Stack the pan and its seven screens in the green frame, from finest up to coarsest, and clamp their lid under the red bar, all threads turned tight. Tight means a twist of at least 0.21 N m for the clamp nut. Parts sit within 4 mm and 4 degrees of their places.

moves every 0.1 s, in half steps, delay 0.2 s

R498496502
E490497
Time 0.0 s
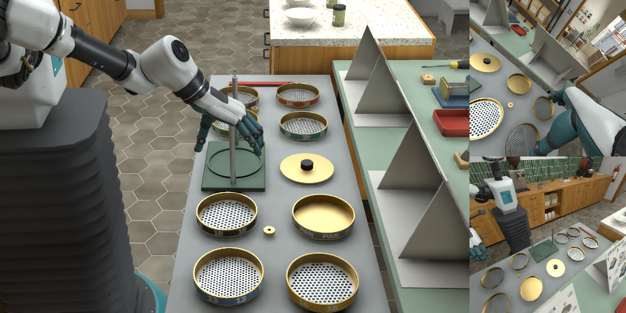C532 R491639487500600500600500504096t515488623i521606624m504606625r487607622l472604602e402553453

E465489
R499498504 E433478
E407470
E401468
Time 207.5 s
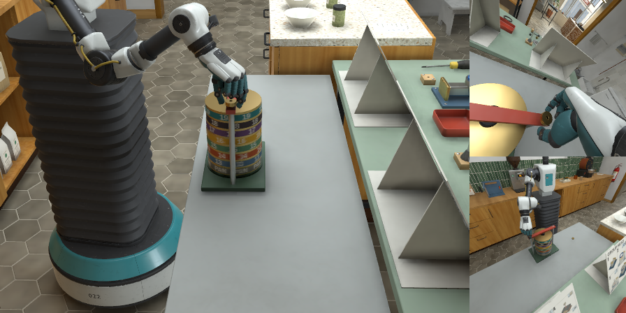C532 R493649557499600498594500466020t515522624i515571626m507544571r490540562l479539556e408640596

R499494503503384498500m500500501r500500502
R498496501503392498500t500504500i500493499l500500502
R498494501503410501500
R499494503500428500500t500504500
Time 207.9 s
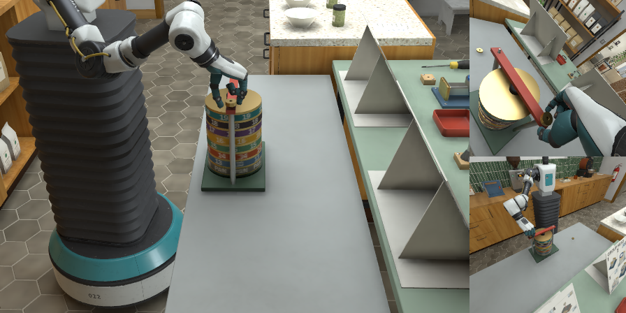C532 R492649557500600499590501544020t515522624i515571626m507543573r490540565l478539559e408630584

R498494504500438500500t500504500i500501500
R497494502500450500500t499500500i500499500
R496496505500490500500t501515496i503484495m500500499r500500499l501500499
R496496505500530500500t503528490i505470489m500500497r500500497l501500497
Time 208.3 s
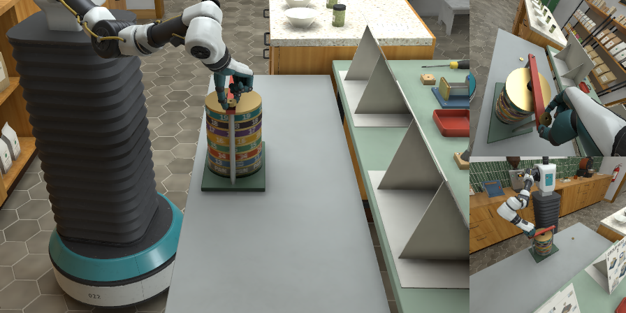C532 R493649556500600500559500581014t516527624i515567625m507543574r490540566l478539560e420616585

R495498503500556500500t503534486i505468485
R497496502500564500500t504531487i505471487m500500497r500500497l501500497
R497496502500580500500t504529489i505472488m500500497r500500497l501501498
R498496504500598500500t506524492i503475491m500500497l501501498
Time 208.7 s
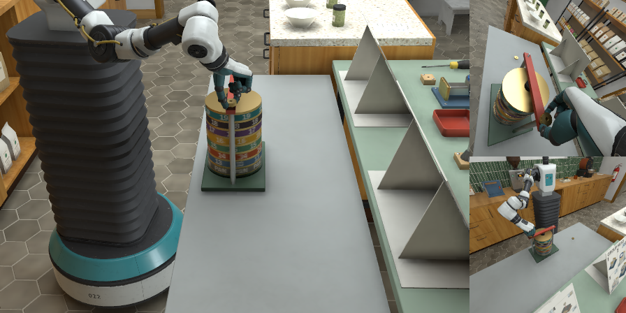C532 R493649556500600500573500569010t514529624i516564625m507543571r490540563l479539557e417619584

R498496504500612500500t507521493i501478492m500500497r500500497l500500498
R498496504500618500500t508519494i500480493m500500497l500500498
R498496504498624501500t507516496i499482494m500500497r500501497l500500498
R498496504498624501500t505513496i501485495m500500497l500501498
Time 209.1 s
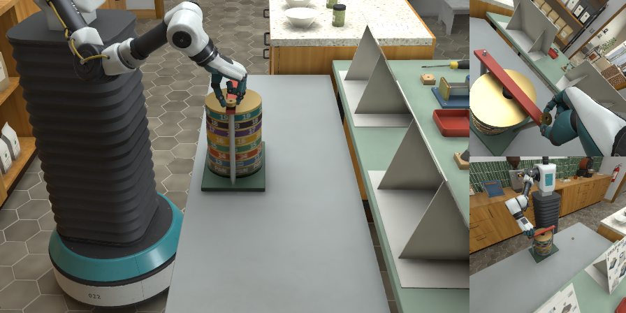C532 R493649556500600500599500510010t513529624i517565625m507544567r491540560l479540554e406632585

R496496505498624501500t503510497i502487496m500501498r499501498
R496496505498622501500t502508498i502489497m500501498r499501498l500501499
R496496505498622501500t501508498
R498496504499624503500t501513497i503483495r500502499l500501499
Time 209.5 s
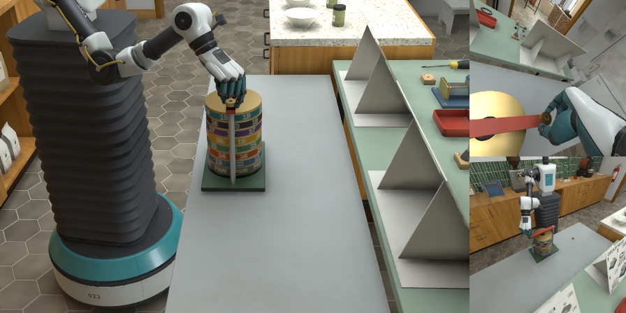C532 R493649556500600501575500434011t517529624i515566625m507544564r490541557l479541552e410641599

R498496504499624503500t501515496i503481494
R499496505499624503500
R497496507498610504500t501516495i502482494
R497494507499594503500t501515495
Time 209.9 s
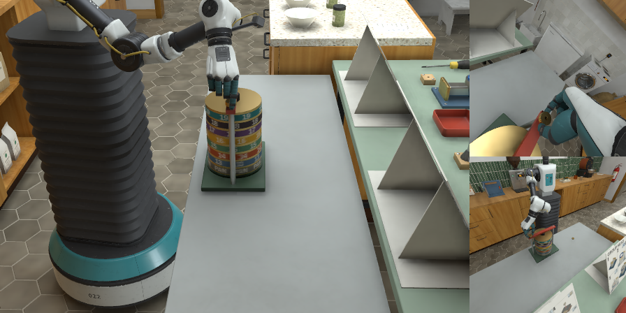C532 R493649556501600501502501400011t517529624i516565625m507545563r490543556l478542551e424636612

R498496504499582503500i502483495
R498496504501558502500
R496494505500530500500
R496494505500508500500t501516495i502482494
